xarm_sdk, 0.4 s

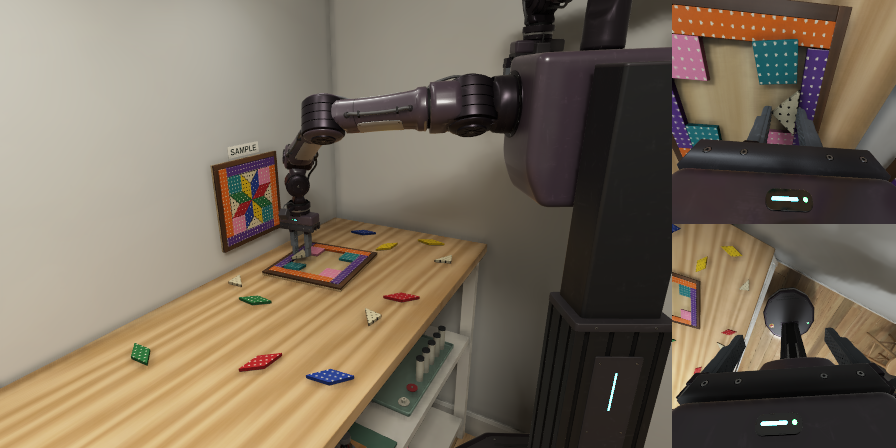R 306 27 471, 0 0 -100, 0 -100 0, 110. L 347 631 36, 0 -1 -100, 40 92 -1, 33. Base. Camera -807 433 528, 94 8 -33, 7 -100 -4
right.set_servo_cartesian([306.4, 27.4, 471.2, 179.9, 0.1, 0.0])
right.set_gripper_position(850)
left.set_servo_cartesian([347.0, 631.3, 36.2, -179.6, -0.1, 156.4])
left.set_gripper_position(257)
base.move(0.0, 0.0, 0.0)

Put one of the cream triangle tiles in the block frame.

right.set_servo_cartesian([306.3, 27.3, 471.3, 179.9, 0.1, 0.0])
left.set_servo_cartesian([348.8, 630.9, 31.3, -179.6, -0.1, 156.4])
left.set_gripper_position(0)
